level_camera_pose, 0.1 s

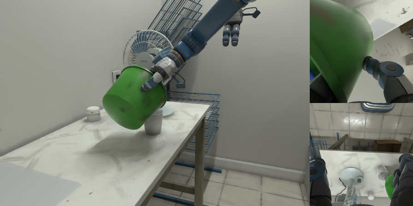R 295 20 940, 0 100 0, -40 0 -92, 115, tips 0 -72 116, 15 70 117, -15 70 117. L -34 150 745, -74 58 -34, 27 -22 -94, 0, tips 0 11 114, 16 -7 119, -14 -10 120. Camera 367, -1 27 96, 100 3 0
R574505485500600500460500408115t500500500i500500500m500500500 L492537436426558466527478406000t500500500i500500500m500500500

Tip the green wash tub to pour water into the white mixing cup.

L492537436425557465527478406000t501486490i500506497m494521485
